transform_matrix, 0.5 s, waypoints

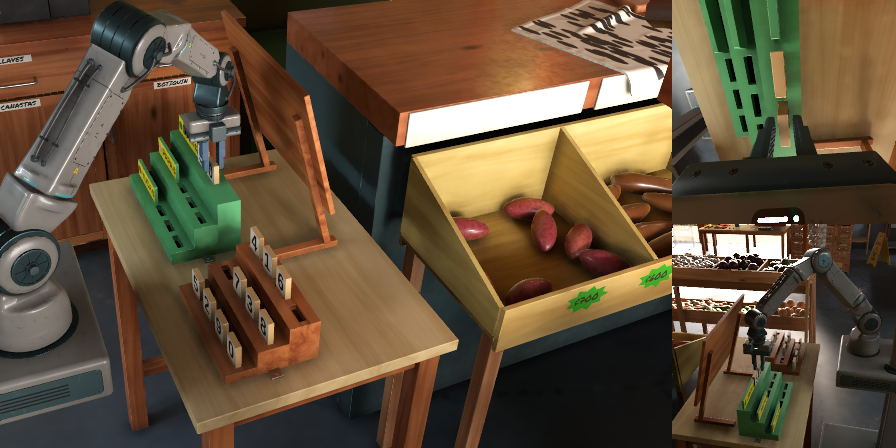R 492 324 168, 0 -1 -100, 100 4 0, 22. Base. Camera 44 -1117 1103, 38 72 -58, 90 -42 7
matrix: -0.036 0.999 -0.004 0.492 0.999 0.036 -0.007 0.324 -0.007 -0.005 -1.000 0.168; gripper: 0.022
base: 0.000 0.000 0.000

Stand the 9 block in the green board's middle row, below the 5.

matrix: -0.036 0.999 -0.003 0.479 0.999 0.036 -0.006 0.282 -0.006 -0.003 -1.000 0.216
